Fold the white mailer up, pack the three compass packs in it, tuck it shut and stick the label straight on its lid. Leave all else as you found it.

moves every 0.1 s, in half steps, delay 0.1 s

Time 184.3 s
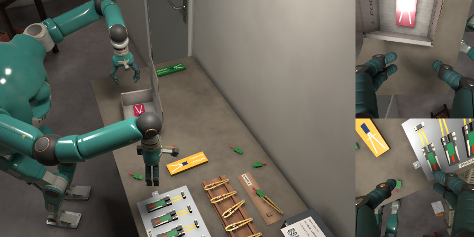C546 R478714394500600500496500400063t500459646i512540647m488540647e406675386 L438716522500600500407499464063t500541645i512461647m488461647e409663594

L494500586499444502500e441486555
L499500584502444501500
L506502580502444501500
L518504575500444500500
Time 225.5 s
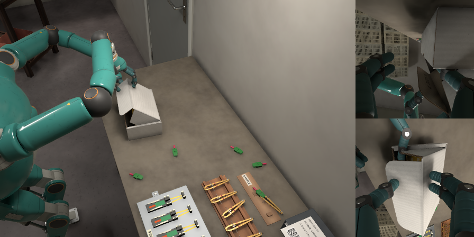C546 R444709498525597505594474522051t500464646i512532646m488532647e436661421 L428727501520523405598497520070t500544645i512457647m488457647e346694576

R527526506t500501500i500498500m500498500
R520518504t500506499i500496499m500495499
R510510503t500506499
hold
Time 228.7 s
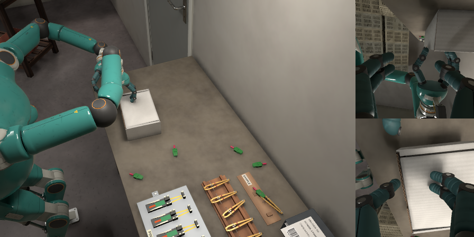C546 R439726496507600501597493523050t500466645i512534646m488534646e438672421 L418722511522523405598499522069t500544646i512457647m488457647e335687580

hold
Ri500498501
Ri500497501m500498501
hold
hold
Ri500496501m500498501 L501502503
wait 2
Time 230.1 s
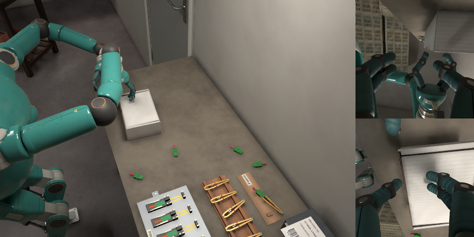C546 R440720495507600501597493523039t500471645i512525647m488528647e438669420 L419722512521525405598498521061t500540646i512461647m488461647e335686580

R549456436505498485500t500504500m500495500e522468431 L511482526523524486500t500495500i500505500m500505500
R559476424505498483500t500504500e523476413 L512480529525528487500t500495500i500505500m500505500
R561488420506498481500i500497499m500497499 L511480531525528487500t500495500i500505500m500505500
R563488419505498478500t500502500i500499500m500499500 L511480531526528485500t500495500i500505500m500505500
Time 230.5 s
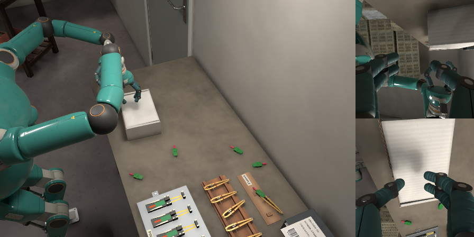C546 R452713479520598506595479524031t500475645i512523647m488523647e443664402 L421718518505540408599485499050t500534646i512467647m488466647e343684578

R563490419504500480500 L509480530526528485500t500495500i500505500m500505500
R563490419506500481500i500501500 L509480530524528484500t500495500i500505500m500505500
R563490419506498481500 L509480530524528484500t500495500i500505500m500505500
R561492419504498480500e490492411 L510480528525528487500t500495500i500505500m500505500
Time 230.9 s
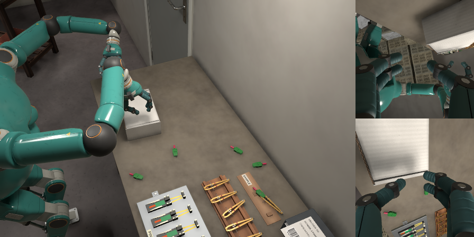C546 R466711461535593510590464523030t500476645i512523647m488523647e443664381 L423714525493557418593474474039t500528646i512472647m488472647e351680576

R561494420507500479500 L510482528525526487500t500495500i500505500m500505500
R563496419507500479500 L509484530526526485500t500495500i500505500m500505500
R563500419504498480500 L509484530526528485500t500495500i500505500m500505500
R563502419507498479500 L508486528525528487500t500495500i500505500m500505500
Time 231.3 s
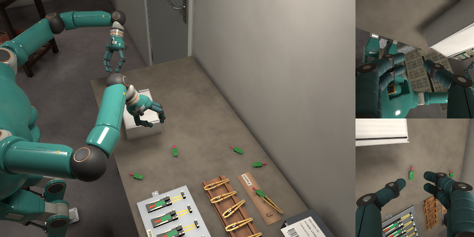C546 R480709443549586514583449522030t500476645i512523646m488523647e438664362 L425711532485573433582471451028t500522646i512478647m488478647e358676573

R563504419507498479500 L508488528526528485500t500495500i500505500m500505500
R563504419507500479500e463502425 L508488528526528485500t500495500i500505500m500505500
R563504419507500479500e460496433 L509490530526528485500t500495500i500505500m500505500
R561504419506498481500 L507492530526528485500t500495500i500505500m500505500
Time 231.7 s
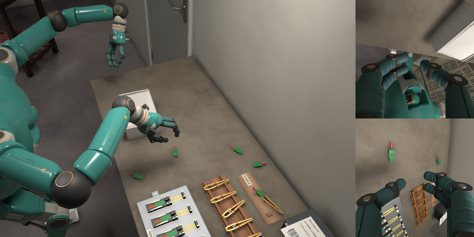C546 R494710425562576518573435520030t500476645i512523646m488523647e430665345 L427708539483586452566473429016t500517646i512483647m488483647e362672570

R561504419506498481500 L507490530525528487500t500495500i500505500m500505500
R564504417505500478500 L507490530526528485500t500495500i500505500m500505500
R563506419505500478500 L508492528526528485500t500495500i500506500m500505500
R563506419507498479500 L507492530526526485500t500495500i500506500m500505500
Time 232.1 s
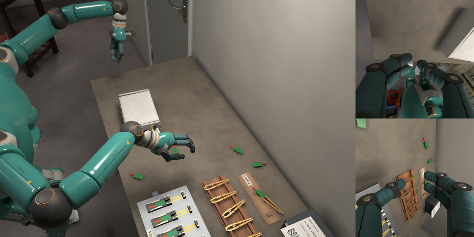C546 R508711406573565521562424518030t500476645i512523646m488523647e422666334 L429707546486595473546482413005t500511646i512489647m488489647e364668569

R563504419507498479500 L507492530525526487500t500495500i500506500m500505500
R563504419507500479500 L507490530524528484500t500496500i500505500m500506500
R559504424506500481500 L506492527524528484500t500496499i500504499m500503499
R549504436505498485500 L506492527525526487500t500487493i500511495m500511495
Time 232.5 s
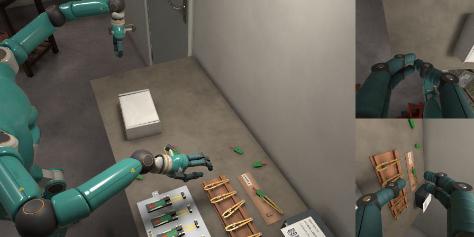C546 R522711389582552525549414515030t500476645i512523646m488523647e417667329 L431705553494600493525495403000t500506646i512495647m488494647e362665570

R535502456504500489500 L504494520518520489500t500480489i500516492m500516492
R514500481502500494500 L503498509t500475484i500520489m500520489
R503500499 L501500504t500483490i500514492m500513493
R500500500 Lt500492495i500507496m500506497
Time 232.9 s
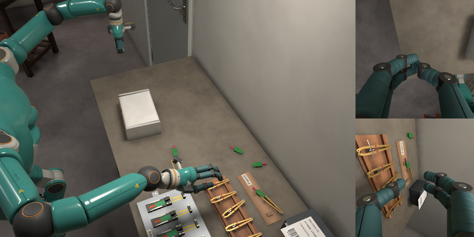C546 R527711383584547526545412514030t500476645i512523646m488523647e416667328 L432704556499600501516501401000t500501643i512498645m488498645e360664570

Lt500498499i500502499m500501500
Lt500502501i500499501m500498501
L498500499t500501500
hold
L498500499
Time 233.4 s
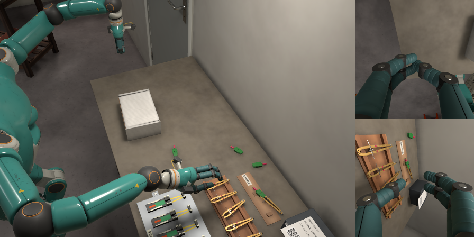C546 R527711383584547526545412514030t500476645i512523646m488523647e416667328 L431704556499600501516501401000t500504644i512496647m488495646e360664570

hold
hold
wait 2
B500496501
B501492501
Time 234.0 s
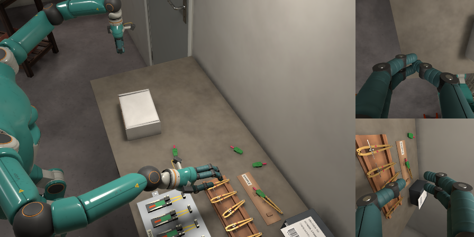C546 R527711383584547526545412514030t500476645i512523646m488523647e416667328 L431704556499600501516501401000t500504644i512496647m488495646e360664570

L501500496502500501500 B502487502
L503500497 B502483502
Lm500501500 B502480503
B503477504
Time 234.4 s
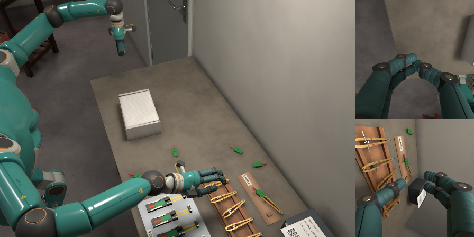C546 R530711378584547526545412514030t500476645i512523646m488523647e420667322 L434704550499600502517502401000t500504644i512496647m488495646e362664564

B503473505
Li500501499 B503470505
B504468505
B504466505
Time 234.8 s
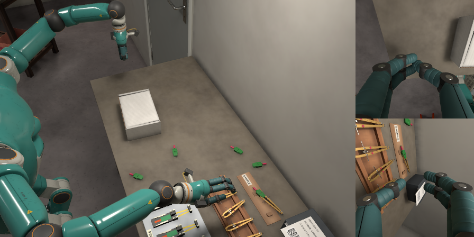C546 R537711369584547528544412515030t500476645i512523646m488523647e428667312 L438704540499600502519502402000t500504644i512496646m488496646e366664553

B504465505
B504464506
B504463506
B504463506
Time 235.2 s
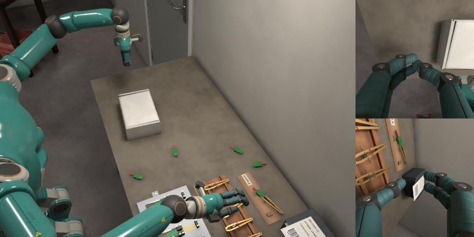C546 R545711358583547529544412516030t500476645i512523646m488523647e437667299 L443704527499600502520502402000t500504644i512496646m488496646e372664539

B504463506
B504464506
B504465505
B504468505
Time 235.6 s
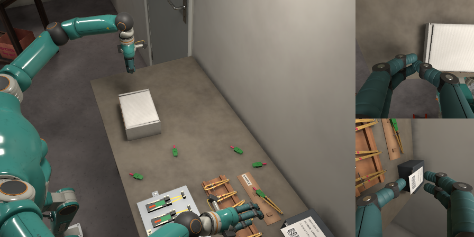C546 R554711348583547531544412517030t500476645i512523646m488523647e447667287 L449704515499600502522502402000t500504644i512496646m488496646e377664525

B504470505
B503473505
B503476504
B502479503
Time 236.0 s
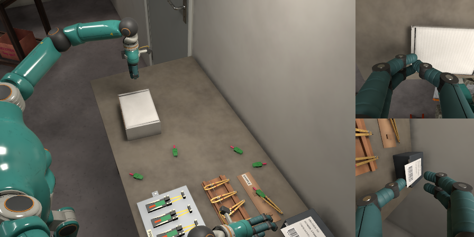C546 R561711340582547532544412517030t500476645i512523646m488523647e455667278 L454704506499600502523502403000t500504644i512496646m488496646e381664515

B502482503
B502487502
B501491501
B500495501
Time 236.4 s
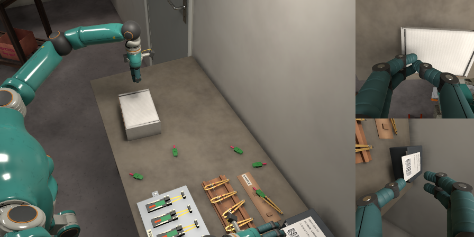C546 R565712336582547532544412517030t500476645i512523646m488523647e459667273 L456704501499600502524502403000t500504644i512496646m488496646e384664510

hold
hold
hold
hold
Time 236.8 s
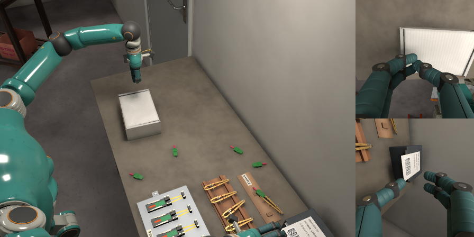C546 R565711336582547533543412518030t500476645i512523646m488523647e459667273 L456704501499600502524502403000t500504644i512496646m488496646e384664509

hold
R506516500 L506502494
R514532502 L512504489
R520544504500502500500 L517504485
R522550505 L518504483
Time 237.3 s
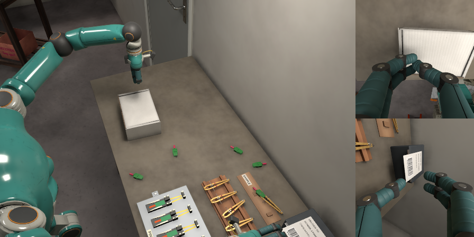C546 R567716336582547532544412517030t500476645i512523646m488523647e461671275 L458705499499600502524502403000t500504644i512496646m488496646e386665508

R520546504 L516504484
R514534502 L514504490
R508518502 L508502494
R502506501
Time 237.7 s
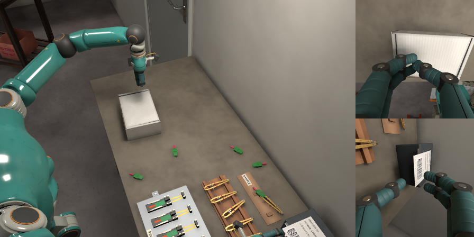C546 R570725337582547532544412517030t500476645i512523646m488523647e464676277 L461706496499600502524502403000t500504644i512496646m488496646e389665507

hold
hold
R517508507
R533518516
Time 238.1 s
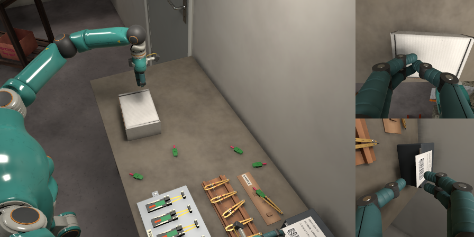C546 R571725337582547532544412517030t500476645i512523646m488523647e465677278 L461706496499600502524502403000t500504644i512496646m488496646e389665507

R536518520
R533510515
R532504512
R528502511500502500500
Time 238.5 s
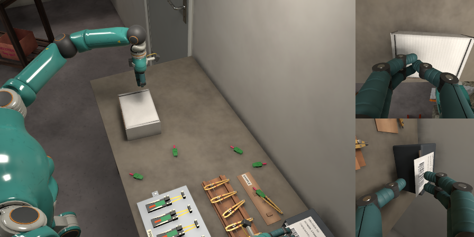C546 R579728340582547532544412517030t500476645i512523646m488523647e470680285 L461706496499600502524502403000t500504644i512496646m488496646e389665507

R517500507
hold
hold
hold
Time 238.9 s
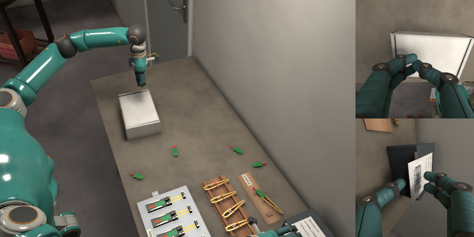C546 R582729342583547531544412517030t500476645i512523646m488523647e471680287 L461706496499600502524502403000t500504644i512496646m488496646e389665507

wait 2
Rt500504500i500495500m500495500
hold
Rt500504500m500495500
Rt500504500i500495500m500495500
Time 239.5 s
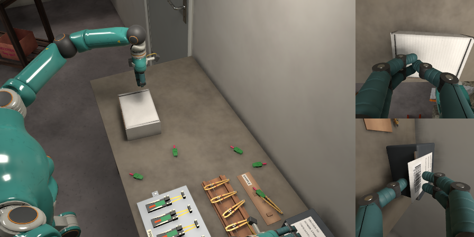C546 R582729342583547531544412517021t500480645i512519646m488518647e471680287 L461706496499600502524502403000t500504644i512496646m488496646e389665507

Rt500504500i500495500m500495500
Rt500504500i500495500m500495500
Rt500504500i500495500m500494500
Rt500504500i500495500m500494500
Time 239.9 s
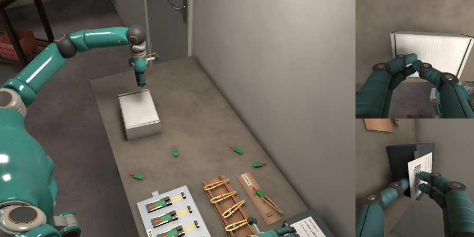C546 R582729342583547531544412517012t500484645i512514647m488513647e471680287 L461706496499600502524502403000t500504644i512496646m488496646e389665507

Rt500504500i500495500m500494500
Rt500504500i500495500m500494500
Rt500504500i500495500m500494500
Rt500504500i500495500
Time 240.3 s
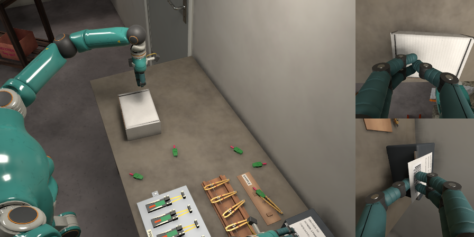C546 R582728342583547531544412517002t500488645i512508647m488507647e471680287 L461706496499600502524502403000t500504644i512496646m488496646e389665507

Rt500501500i500499500m500498499
Rt500504498i500498498m500495497
Rt500507496i500495497m500493496
Rt500508496m500492496
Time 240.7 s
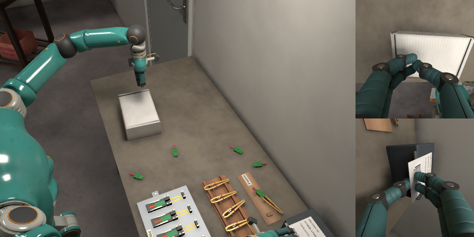C546 R582728342583547531544412517001t500489645i512507646m488507647e471680287 L461706496499600502524502403000t500504644i512496646m488496646e389665507

R500502500i500494498
hold
Rm500492497
R500502500500500500500
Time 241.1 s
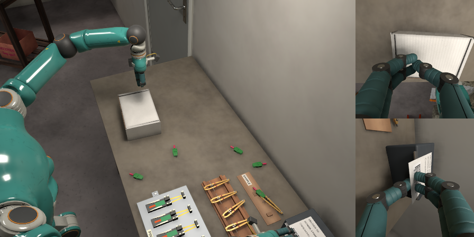C546 R582728342583547531544412517000t500490644i512506646m488506647e471681287 L461706496499600502524502403000t500504644i512496646m488496646e389665507

hold
Ri500495498
R498492499
R498472499
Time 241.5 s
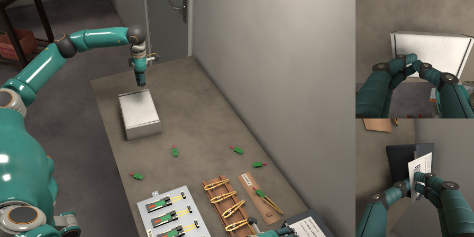C546 R582728342583547531544412517000t500490644i512506646m488506647e471680287 L461706496499600502524502403000t500504644i512496646m488496646e389665507

R500444500e495458496
R497414501
R481412515i500495498
R455436538500500500500
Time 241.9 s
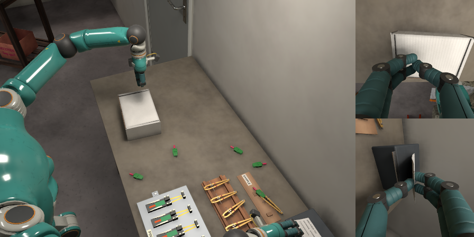C546 R580713343583547531544412517000t500492644i512506646m488504646e470671285 L461705496499600502524502403000t500504644i512496646m488496646e389665507

R436460557
R425482567501502498500
R419496571501502496500
R419500571
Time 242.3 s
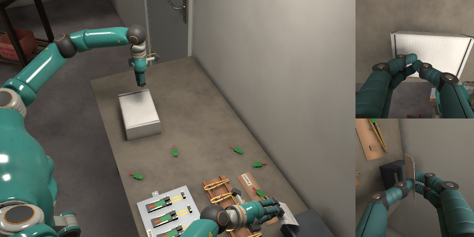C546 R564707357584545530542411516000t500492644i512506646m488504646e468670283 L461706496499600502524502403000t500504644i512496646m488496646e389665507

R419500571503502499500e509500511
R418498573503502499500
R418498573501500498500
R418500573501502498500
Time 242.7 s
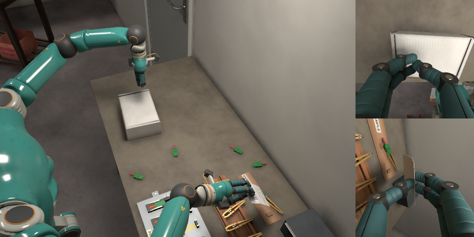C546 R546707373585544530541410514000t500492644i512506646m488504646e470671286 L461706496499600502524502403000t500504644i512496646m488496646e389665507

R418500573501502498500
R419500571e528514553
R417500570501502498500e529510561
R417500570e529514574
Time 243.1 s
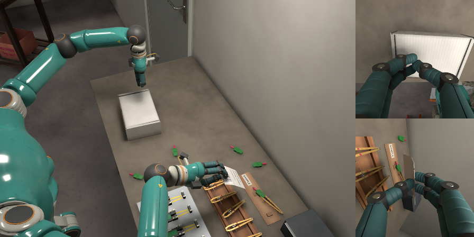C546 R528707389586542529540409513000t500492644i512506646m488504646e477675298 L461706496499600502524502403000t500504644i512496646m488496646e389665507

R418500573501502498500e528518584
R419500571501502498500e524520591
R419500571501502498500e519518600
R419500571501502498500e513516607
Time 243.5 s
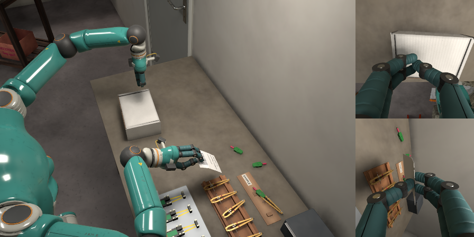C546 R510706406587541528539409512000t500492644i512506646m488504646e482679318 L461706496499600502524502403000t500504644i512496646m488496646e389665507

R419500571e502518614
R418498573501502498500e496514614
R417500572501502496500e486512617
R417500570e477512614
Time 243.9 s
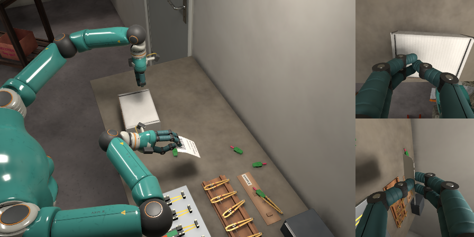C546 R492707422588539527537408511000t500492644i512506646m488504646e482682343 L461706496499600502524502403000t500504644i512496646m488496646e389665507

R419498571e467484613
R419502571501500498500e456440614
R417500570501502498500e444422612
R417498570501502498500e434434605
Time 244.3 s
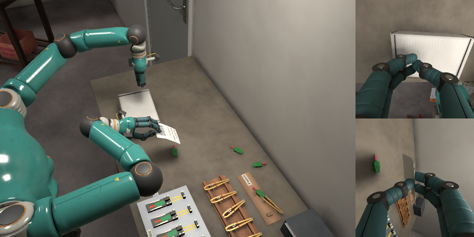C546 R474706438589537527536407510000t500492644i512506646m488504646e472672369 L461705496499600502524502403000t500504644i512496646m488496646e389665507

R419500571501502498500t500504499i500494497e425458598
R421500572e420468588
R427500578500500500500e410458581
R440500586e402452572
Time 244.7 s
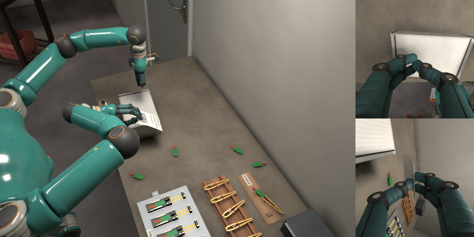C546 R457706455590536525534407509000t500491644i512505646m488504646e454663389 L461706496499600502524502403000t500504644i512496646m488496646e389665507

R456500595500500500500e397462562
R472498602e404484554
R482500599e422514543
R488500586e434528536
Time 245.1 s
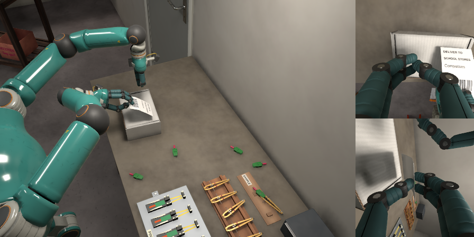C546 R449706476590536524534407509000t500491644i512505646m488504646e433660402 L461706496499600502524502403000t500504644i512496646m488496646e389665507

R492500560 Li500500499
R498500527 Li500500499
Li500501500m500501499
Li500501500
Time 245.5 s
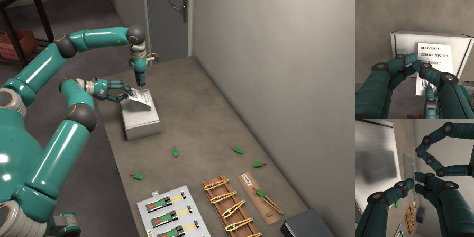C546 R449706484590536525535407509000t500491644i512505646m488504646e427663405 L461706496499600502524502403000t500504644i512496646m488496646e389665507

hold
hold
Lm500501500
R499502502
hold
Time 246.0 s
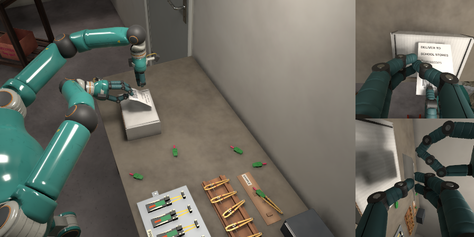C546 R449706484590536525535407510000t500491644i512505646m488504646e427663405 L461706496499600502524502403000t500504644i512496646m488496646e389665507

hold
hold
R500512500 L503508490
R500526500 L506516481
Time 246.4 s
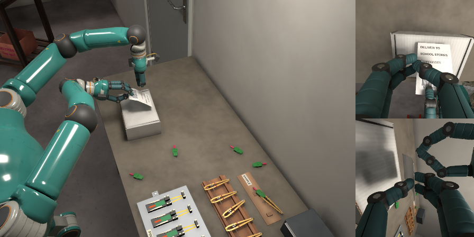C546 R449707485590536525535407510000t500491644i512505646m488504646e427664406 L461706495499600502524502403000t500504644i512496646m488496646e389665507

R498532499499500502500 L510522476
R498530499 L511524472501500498500
R492534498499500504500 L510528469
R489536496498500506500 L509530471
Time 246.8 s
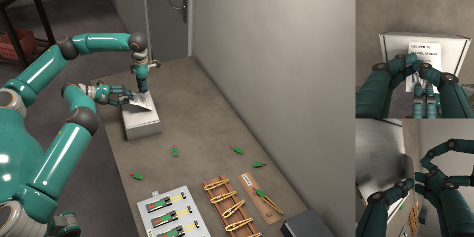C546 R448715484589538525536407510000t500491644i512505646m488504646e427669406 L463712489500600502524502403000t500504644i512496646m488496646e391668506

R489534496 L507534477
R490532497499500504500 L505540483
R490528497498500506500 L503540490
R492524498 L501538498
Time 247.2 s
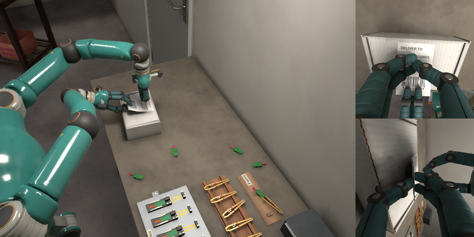C546 R446722483588541524540409511000t500491644i512505646m488504646e426673407 L464720485499600502524502403000t500504644i512496646m488496646e393672506

R496512499499500502500 L502536501
L500536500
R500500500 L500524500
Lt500495498i500504499m500504499
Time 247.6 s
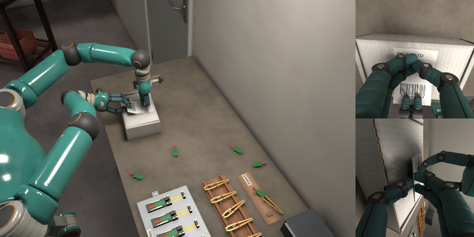C546 R445723483588542524540409511000t500491644i512505646m488504646e426674407 L464725485500600502525502403000t500504644i512496645m488496646e392674507

L496500499t500484491i500513494m500513494
Rt500505498i500495498m500493497 L490484497t500474483i500521489m500520489
L481482494t500474482i500521488m500521488
L471492491t500476483m500519488
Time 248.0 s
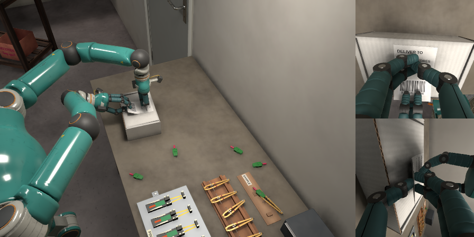C546 R445724483587542524540409511000t500491644i512505646m488504646e426674407 L462723485500600502524502403000t500499642i512499645m488499645e391673507

L477512493t500479485i500518489m500518489
L490526499t500478485i500519489
L498530499
L500524500
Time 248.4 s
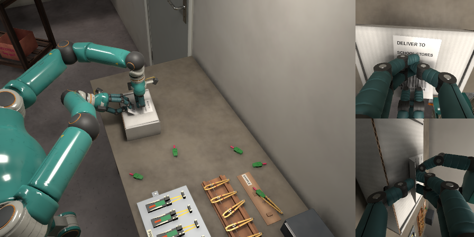C546 R445724483587542524540409511000t500491645i512505646m488504646e426674407 L459726484500600502525502403000t500499642i512500644m488500643e388674509

hold
hold
R502498501499500502500t500503499i500497499m500497499 L501524498
R502496501498500506500t500499500i500500499m500499500
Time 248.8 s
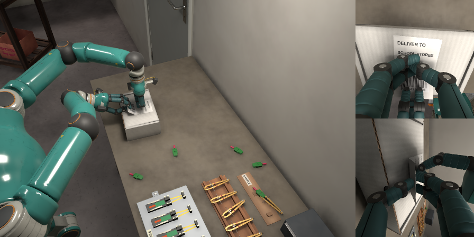C546 R445724483587542524541409511000t500491645i512505646m488504646e426674407 L459726484501600502525502403000t500498642i512500644m488501643e388674509

R506494502496500513500t500498500i500502500m500501500e510480495
R508492502493500523500t500497500i500503500m500503500
R511492504491500535500t500496500i500504500m500505499
R513494504488500544500t500492500i500509500m500512500
